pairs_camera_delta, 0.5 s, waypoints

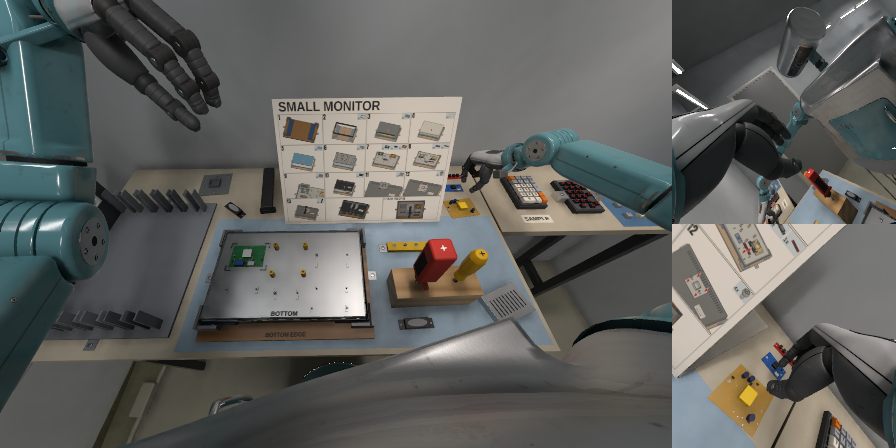R 393 -120 694, -1 59 81, -26 -78 57, 15, tips 15 26 125, 15 68 126, 6 43 75. L -148 -119 243, 57 70 44, -66 7 74, 34, tips 15 -22 124, 21 -72 125, 4 -71 125. Base. Head -16 54. Camera 566, 0 -58 -81

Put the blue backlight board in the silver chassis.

R: position x=+1 y=-29 z=+58 rotation rx=+0.4 ry=+8.5 rz=+11.2 grip=+1 thumb thumb_x=+0 thumb_y=+0 thumb_z=+0 index index_x=+0 index_y=+0 index_z=+0 middle middle_x=+0 middle_y=+0 middle_z=+0 | L: position x=+0 y=+0 z=+0 rotation rx=-0.1 ry=+0.1 rz=+0.0 grip=+1 thumb thumb_x=+0 thumb_y=+0 thumb_z=+0 index index_x=+0 index_y=+0 index_z=-1 middle middle_x=+0 middle_y=+0 middle_z=+0
